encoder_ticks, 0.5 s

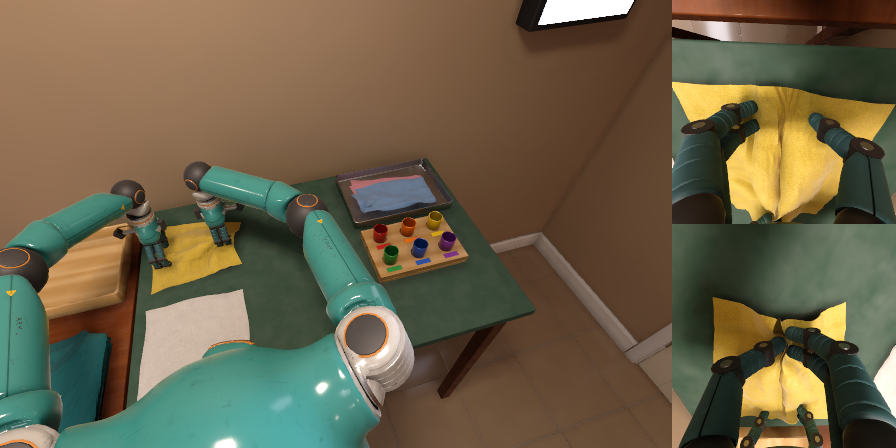R joints 99 24 -68 53 82 -90 -127, 599 -24 892, 0 0 -100, -100 7 0, 0, tips 0 -6 143, 12 9 145, -12 9 145. L joints 109 37 -104 55 -66 72 30, 623 149 867, -1 0 -100, 100 -9 -1, 54, tips 0 36 146, 12 -36 147, -12 -34 147. Torso joints 449. Base. Camera -124 -114 1685, 62 -22 -75, -35 -94 -1
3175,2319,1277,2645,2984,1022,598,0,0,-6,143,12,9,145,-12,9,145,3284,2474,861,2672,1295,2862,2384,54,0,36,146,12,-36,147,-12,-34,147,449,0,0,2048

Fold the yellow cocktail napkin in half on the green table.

3176,2319,1277,2643,2984,1022,596,0,0,-2,141,12,6,144,-12,5,143,3278,2456,865,2631,1299,2872,2364,29,0,22,144,12,-24,146,-12,-23,146,449,0,0,2048
